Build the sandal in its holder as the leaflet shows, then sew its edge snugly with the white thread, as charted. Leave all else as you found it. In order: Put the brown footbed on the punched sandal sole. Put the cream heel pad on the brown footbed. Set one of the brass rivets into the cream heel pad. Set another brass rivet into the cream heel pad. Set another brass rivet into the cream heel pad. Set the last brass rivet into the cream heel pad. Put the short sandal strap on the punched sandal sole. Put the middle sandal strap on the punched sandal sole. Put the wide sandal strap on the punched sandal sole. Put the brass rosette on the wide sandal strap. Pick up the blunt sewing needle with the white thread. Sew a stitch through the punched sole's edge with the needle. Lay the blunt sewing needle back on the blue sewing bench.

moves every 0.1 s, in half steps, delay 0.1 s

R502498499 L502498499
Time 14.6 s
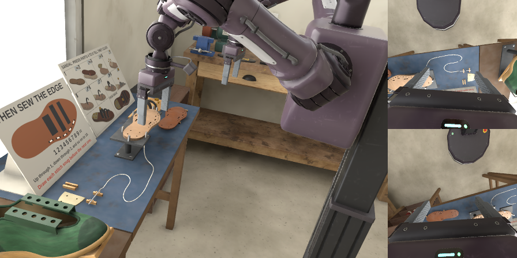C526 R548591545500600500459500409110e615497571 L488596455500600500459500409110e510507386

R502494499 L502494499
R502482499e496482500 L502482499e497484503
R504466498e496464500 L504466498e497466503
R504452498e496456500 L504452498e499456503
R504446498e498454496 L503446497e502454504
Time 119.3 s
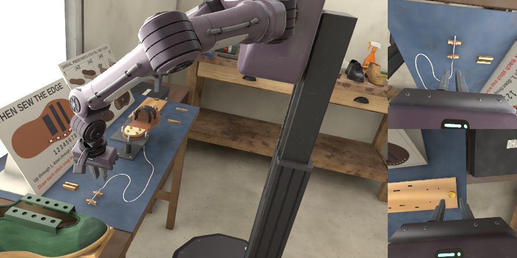C526 R476647643500600500520500598034e534532623 L454649452507594533402500520014e497532399

L503500497
hold
hold
hold
R502520499
R501542497
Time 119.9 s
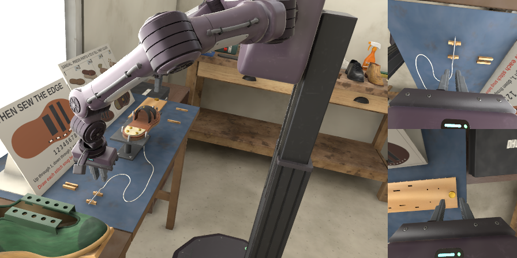C526 R476647643500600500520500598034e534532623 L454650452507594533402500520014e497533399

R501544497
R501534497
R502528499 L503498501
R504522498
R504512498 L502498499
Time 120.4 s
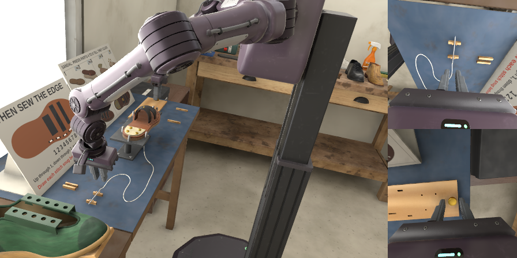C526 R476658642500600500520500598034e530540618 L454650452507594533402500520014e497533399

hold
hold
R504498498500500500477
hold
hold
hold
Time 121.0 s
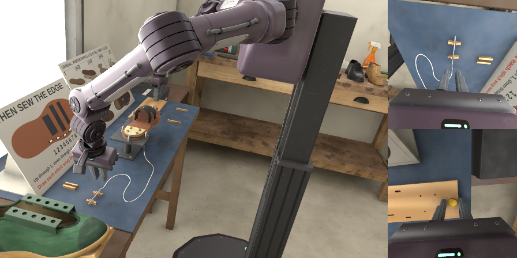C526 R476659642500600500520500598023e530541617 L454649452507594533402500520014e497533399

hold
hold
R503494497
R502474486
R502454471
R503446444
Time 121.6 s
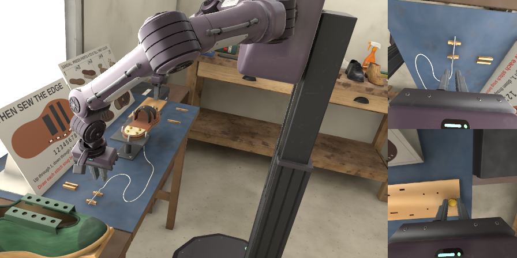C526 R476656640500600500520500598021e531539619 L454650452507594533402500520014e497533399

R502446420
R503448406
R501452402
R501456402
R501458402
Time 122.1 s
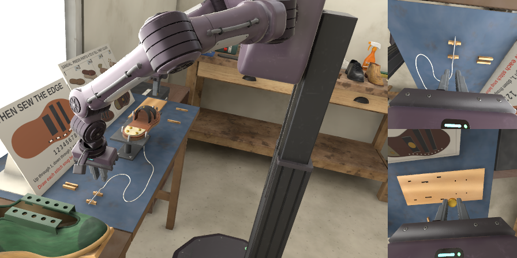C526 R476642617500600500520500598021e536529625 L454649452507594533402500520014e497533399

R502460400
R502462400
R500462401
R500462401e462488476
R502464400
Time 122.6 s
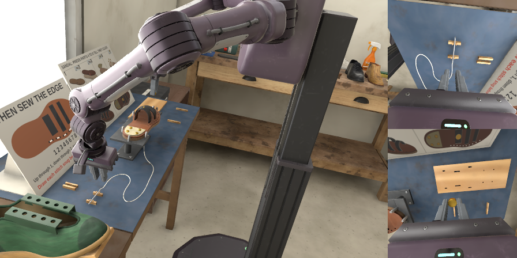C526 R475631590500600500520500598021e533526623 L454650452507594533402500520014e497533399

R502464400
R502464400
R502466400
R502468400
R502468400e447494443
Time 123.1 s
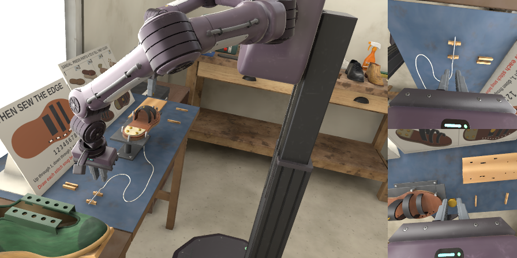C526 R475622562500600500520500598021e522524614 L454650452507594533402500520014e497533399

R502468400e446476437
R501468398e447466428 Le495506504
R500472401e451462419
R501478407e458474420
R502486424e470492435
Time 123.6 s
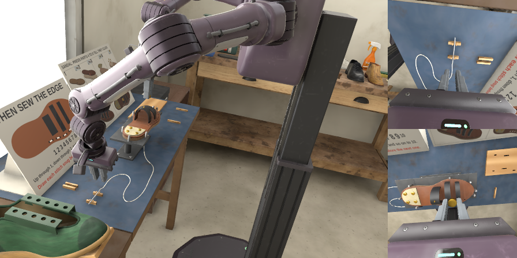C526 R475614534500600500520500598021e508517596 L454650452507594533402500520014e498533399

R504494443e479496450
R504500471e489496472
Re496496486
hold
hold
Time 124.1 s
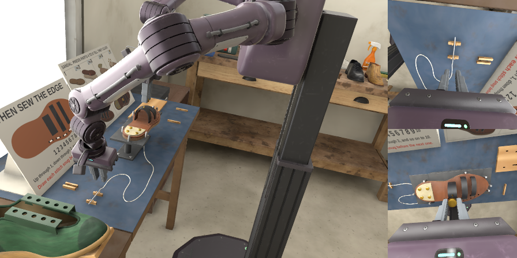C526 R475613523500600500520500598021e503515585 L454650452507594533402500520014e498533399

hold
hold
R501502502
R501506502
R499508503
R499508503
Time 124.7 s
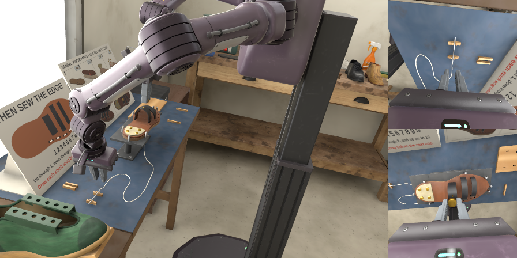C526 R475614523500600500520500598021e503515585 L454650452507594533402500520014e498533399

R499508503
R499508503
R501508502
R501508502
R501508502
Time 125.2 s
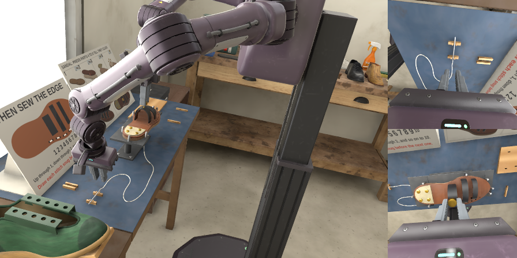C526 R473616524500600500520500598021e503517585 L454650452507594533402500520014e498533399

R501508502
R501508502
R503508501
R503508501
R503508501
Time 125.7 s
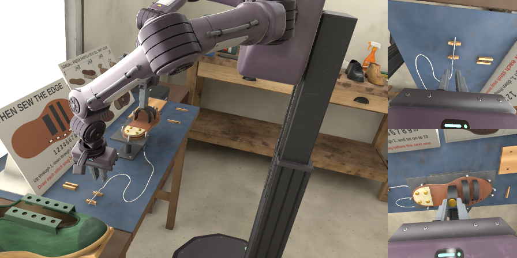C526 R473619524500600500520500598021e503518584 L454650452507594533402500520014e498533399

R503508501
R503512501
R503514501
R503514501500500500500
hold
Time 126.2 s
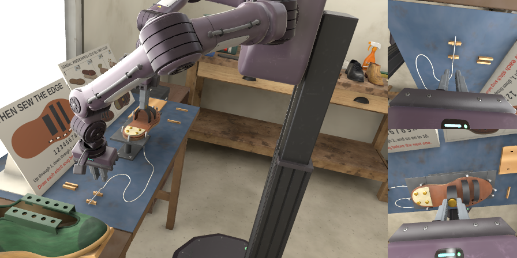C526 R473620524500600500520500598021e503519584 L454649452507594533402500520014e497533399

hold
R503508501 L501518502
R503502501 L502536504
L503534503500498500500
L503524501
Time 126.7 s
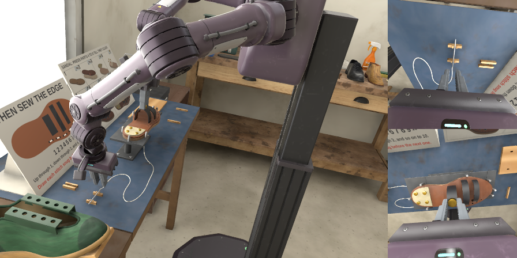C526 R473620524500600500520500598021e503519584 L454655452507594533402500520014e496535401

L503520501500500500500
L503518501
L503510501
hold
hold
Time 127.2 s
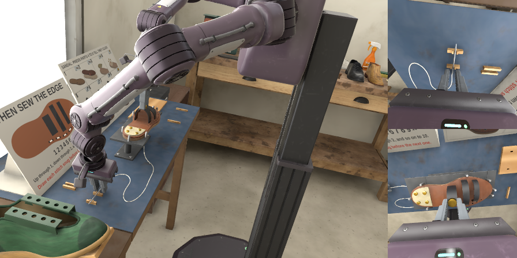C526 R473620524500600500520500598021e503519584 L454660452507594533402500520014e496539403

R503502501500500500511 L503498501500500500486
hold
hold
hold
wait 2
R503494501 L503496501
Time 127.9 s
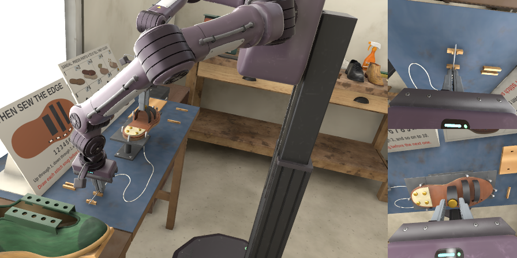C526 R473620524500600500520500598032e503519584 L454660452507594534402500520002e496539403

R503478501 L503480501
R503462501 L503462501
R503454501 L501442502e508470483
R503454503 L503426501e509460481
R503470503 L503418501e512460479
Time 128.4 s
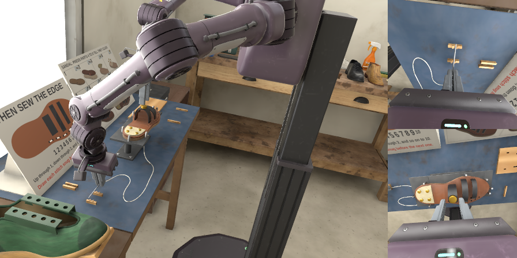C526 R473614524500600500520500598032e503516585 L454652452507594534402500520002e497535400

L503418501e513464481
L503432501
R503498501 L501450502
L502474504
L503490503
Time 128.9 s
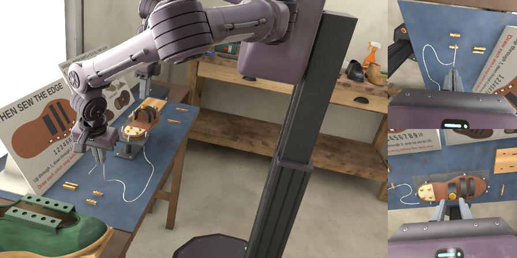C526 R473610524500600500520500598032e504513585 L454633452507594533402500520002e502525394

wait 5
L503498503
hold
hold
hold
B496500500
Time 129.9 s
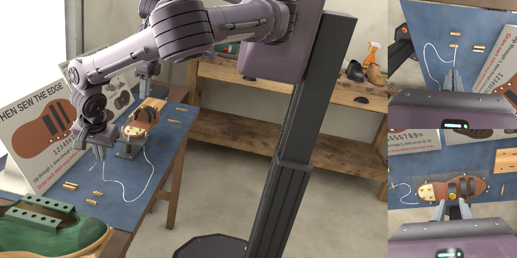C526 R473610524500600500520500598032e504513585 L454632452507594534402500520002e502525393

B486498499
B471497499
B458496498
L513492500 B448495498
B443494498
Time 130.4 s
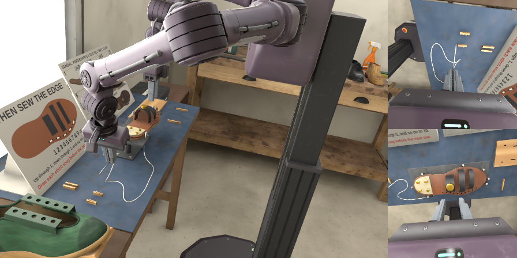C526 R484610523501600500521500598032e515513585 L464633452508594533402501520002e514525392

B443494498
B449494498
B459495498
R493504503 B472497498
B486499499
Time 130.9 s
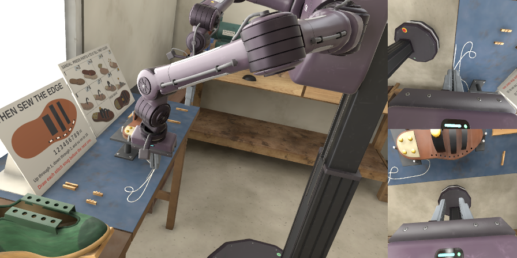C526 R515609521500600500521500598032e545513582 L494632450507594534402500521002e541525391

hold
hold
hold
hold
hold
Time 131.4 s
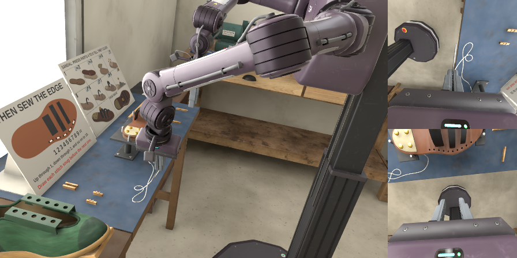C526 R516610521501600500522500598032e548513582 L496633450508594533402501521002e544525391

hold
hold
hold
hold
L503498501
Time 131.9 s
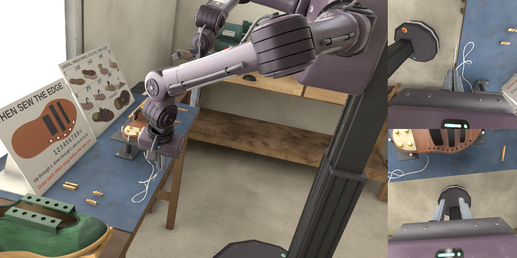C526 R517610521500600500522500598032e548513582 L497632449507594533402500521002e544525390

hold
R499500503501500502495 L504498505499502503500
R477510508502500510500 L505504515492510512500
R456522514503500516488 L506508526488518521500
R436530519504498522500 L506510532486522526500
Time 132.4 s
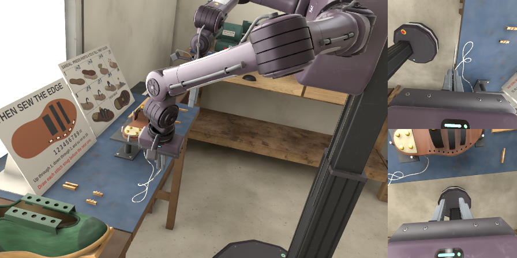C526 R515611521497600501522500598032e548514582 L497633451505595531403497524002e544525391

R425534519504498527487 L504510533484524527500
R429534518506500526500 L506510532484524527500
R437528516504500522497 L506508532486522526500
R451520514502498519500 L507510530486522526500
R466514512502498514500 L505510531486522526500
